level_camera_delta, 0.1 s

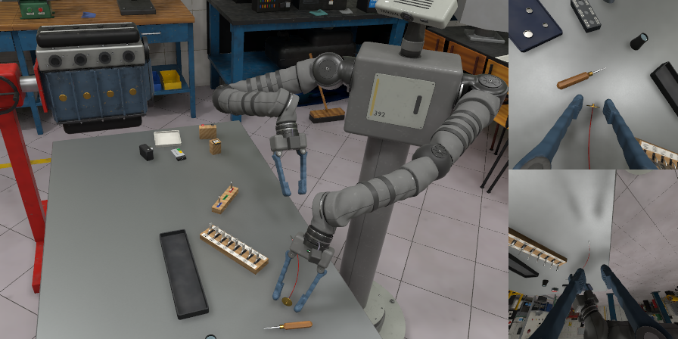R 148 738 1024, 15 80 -58, 94 7 34, 32. L 121 854 727, -36 87 -34, -88 -19 43, 42. Camera 878, 2 55 84, 100 -4 0

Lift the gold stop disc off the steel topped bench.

R500500500 L499503499500500500500
